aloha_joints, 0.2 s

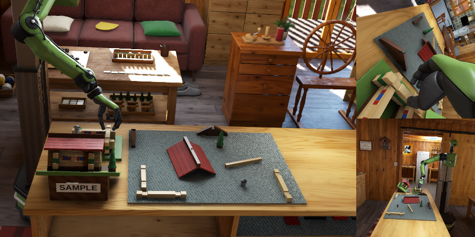R joints -41 62 94 -26 45, 300 -547 102, -2 -42 -91, 100 1 -2, 26, tips 15 26 125, 24 67 125, 6 68 125, -10 41 64. Torso joints 874. Base. Camera 380 -2122 1036, 11 87 -49, 99 -8 8
[-0.718, 1.090, 1.636, -0.445, 0.783, 0.28, 0.015, 0.026, 0.125, 0.024, 0.067, 0.125, 0.006, 0.068, 0.125, -0.010, 0.041, 0.064, 0.874, 0.000, 0.000, 0.000]

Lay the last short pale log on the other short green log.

[-0.710, 1.179, 1.639, -0.556, 0.894, 0.27, 0.015, 0.026, 0.125, 0.024, 0.067, 0.125, 0.006, 0.068, 0.125, -0.010, 0.040, 0.066, 0.874, 0.000, 0.000, 0.000]
